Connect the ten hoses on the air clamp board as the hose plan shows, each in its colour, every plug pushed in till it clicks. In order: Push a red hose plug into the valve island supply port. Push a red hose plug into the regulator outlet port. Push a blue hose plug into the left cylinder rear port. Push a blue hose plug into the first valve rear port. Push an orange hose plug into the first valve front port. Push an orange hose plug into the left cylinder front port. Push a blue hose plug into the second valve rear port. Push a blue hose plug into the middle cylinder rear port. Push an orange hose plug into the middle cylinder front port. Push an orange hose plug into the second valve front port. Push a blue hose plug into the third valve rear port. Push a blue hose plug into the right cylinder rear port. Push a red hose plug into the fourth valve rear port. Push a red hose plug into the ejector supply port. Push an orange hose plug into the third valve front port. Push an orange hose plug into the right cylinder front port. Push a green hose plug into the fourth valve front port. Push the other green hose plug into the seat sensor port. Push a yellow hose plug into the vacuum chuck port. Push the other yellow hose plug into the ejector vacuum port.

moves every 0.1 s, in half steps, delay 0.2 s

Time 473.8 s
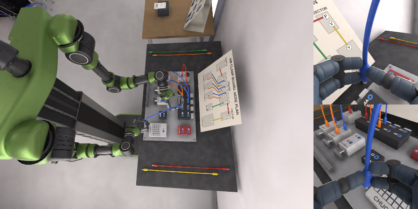C569 R452758316563547563572497431004t500491628i512512631m488513632e344726267 L510738332572527436431537437004t500509627i512488631m488488632e398736378

hold
hold
hold
R512486501503494500500 L476514505498496496500
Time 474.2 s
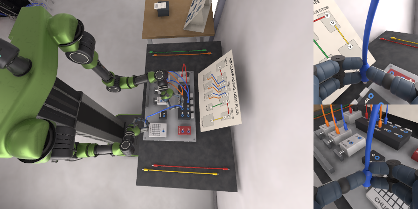C569 R452758317563547562572496431004t500491628i512512631m488513632e344726267 L510738333573526436431536437004t500509627i512488631m488488632e398736379

R529472505504488501500 L453530512493490492500
R555456507507480500500 L421552525490482487500
R578448507510476500500 L399562534488474486500
R608444507511474496500 L383570544488462486500
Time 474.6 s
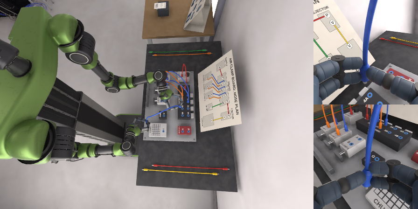C569 R455755318559546566575498434004t500491628i512512631m488513632e349728268 L505742334576522439435537433004t500509627i512488631m488488632e389736378

R632448508510474493500 L382568553490454490500
R652460515510480490500 L397564559491448496500
R661474527511488488500 L419554564492448501500i500508496
R661490543511498488500 L445548562492450507500
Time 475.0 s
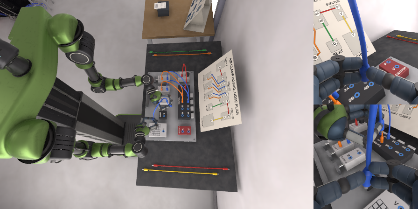C569 R471748319551541576583499444004t500491628i512512631m488513632e375735269 L490751341587515453451536421004t500509627i512488631m488488632e361731377

R657506555513506487500t500509494i500491495m500490493 L465542559490452510500
R651524565510514487500t500510493m500489493 L484538553489454512500
R644542572508520486500t500511493i500489494m500488493 L497536550486458512500
R630562577504524485500 L512534544483462512500
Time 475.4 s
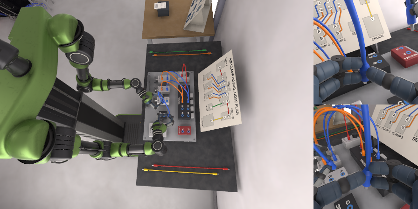C569 R500747327553531579584498445004t500492628i512512631m488513632e399735269 L481760352597517480476529408004t500509627i512488631m488488632e348725377

R616580579498528486500 L522534537480464513500
R591590569495526486500 L527532528480470510500
R565590557491524488500 L525532519483476509500
R538578539492518491500 L520528513485484506500
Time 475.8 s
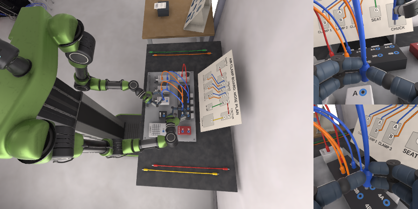C569 R518756338563526573577493436003t500492627i512512631m488513632e413732273 L484765358598522496492520402004t500509627i512488631m488488632e348725380

R519562525492512494500 L514526505490490503500
R507542510 L506518502494494501500
R500522503497504498500
Rt500508496i500492496m500490494
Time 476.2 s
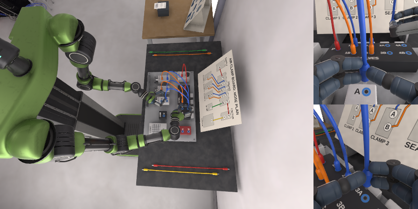C569 R526768344571525566570487430003t500492627i512512631m488513632e417731276 L487770361597525503500512401004t500509627i512488631m488488632e351726381

Rt500507496
hold
R497498500
R497500500 L500500500
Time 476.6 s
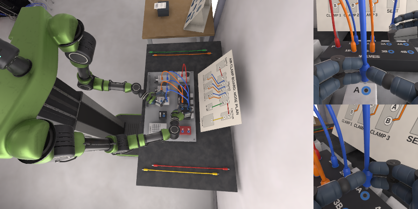C569 R526770344572525565569486429004t500492628i512512631m488513632e417731276 L487771361597525504501512401004t500509627i512488631m488488632e351727381

R497504500501500498500 L500504500
R497510500503500500500 L500510500
R499516502504500498500 L498516499
R500518500506500499500 L498518499497500500500
R499518502 L498518499
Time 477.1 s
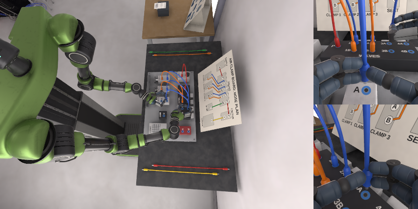C569 R526771344572525565569487429004t500492628i512512631m488513632e417731276 L487772361597525504501512401004t500509627i512488631m488488632e352727381

R497516500 L500516500
R497516500 L500514500
R497514500 L498514499
R498512499 L498514499
